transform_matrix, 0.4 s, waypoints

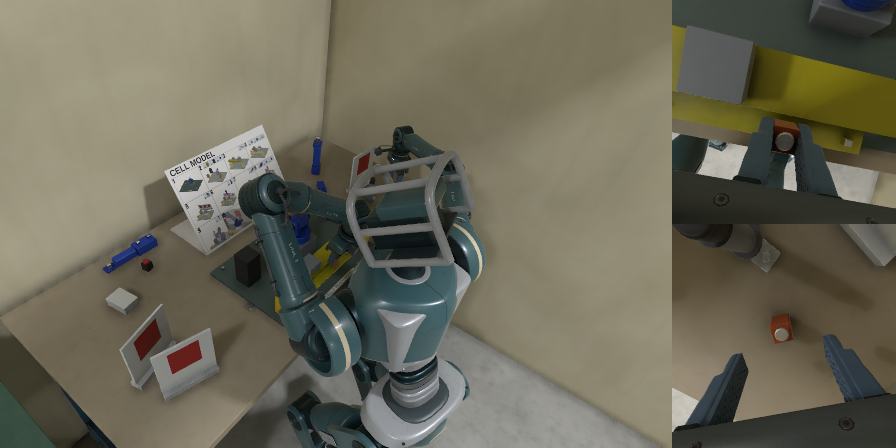R 549 -539 75, -1 -1 -100, 91 -41 0, 68. L 298 -31 144, 28 7 -96, 27 -96 1, 19. Base. Camera -337 567 1029, 55 -51 -65, -62 -78 9
right matrix: 0.410 0.912 -0.007 0.549 0.912 -0.410 -0.006 -0.539 -0.009 -0.003 -1.000 0.075; gripper: 0.068
left matrix: 0.922 0.267 0.279 0.298 0.257 -0.964 0.072 -0.031 0.288 0.005 -0.958 0.144; gripper: 0.019
base: 0.000 0.000 0.000

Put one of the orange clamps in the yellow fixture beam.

right matrix: 0.410 0.912 -0.007 0.548 0.912 -0.410 -0.006 -0.538 -0.009 -0.003 -1.000 0.075
left matrix: 0.923 0.266 0.278 0.298 0.253 -0.964 0.083 -0.030 0.290 -0.007 -0.957 0.133; gripper: 0.015
